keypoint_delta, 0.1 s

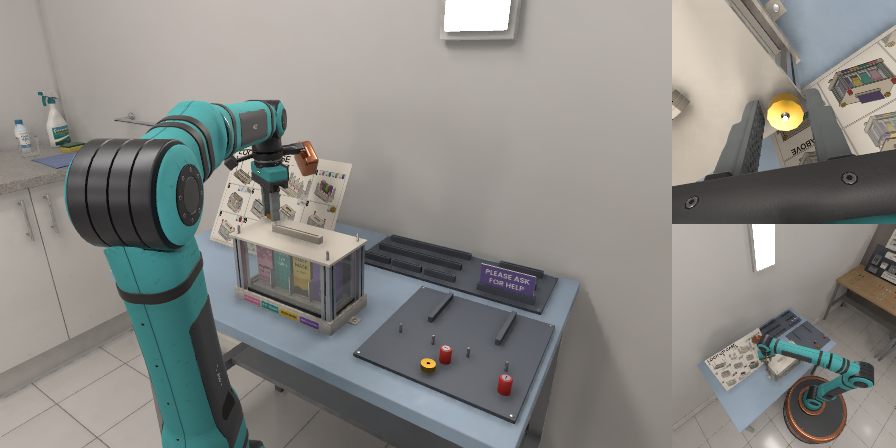R -159 381 1029, 0 100 0, -51 0 86, 34. Base. Camera 1377, 0 37 93, 100 1 0

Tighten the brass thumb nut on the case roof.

R500500501502500495497500504 B500500500
